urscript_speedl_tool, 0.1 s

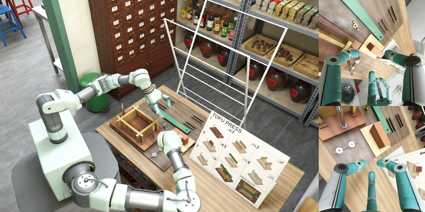R 84 1099 848, 18 83 52, 97 -7 -23, 29, tips 0 -22 146, 19 11 147, -19 11 147. L 25 1054 1055, 47 87 -12, 79 -35 50, 69, tips 0 43 147, 37 -21 146, -37 -22 147. Base. Camera 1243, 0 69 72, 100 -1 0

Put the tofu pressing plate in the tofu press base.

speedl(in_tool([0.000, 0.000, 0.000, 0.00, 0.00, 0.00]), a=5) # right
rq_move(204) # right
set_thumb([0.000, 0.000, 0.000]) # right
set_index([0.000, 0.000, 0.000]) # right
set_middle([0.000, 0.000, 0.000]) # right
speedl(in_tool([-0.074, 0.014, 0.104, 0.28, -0.05, -0.43]), a=5) # left
rq_move(129) # left
set_thumb([0.000, 0.000, 0.000]) # left
set_index([0.000, 0.000, 0.000]) # left
set_middle([0.000, 0.000, 0.000]) # left
set_base([0.000, 0.000, 0.00])
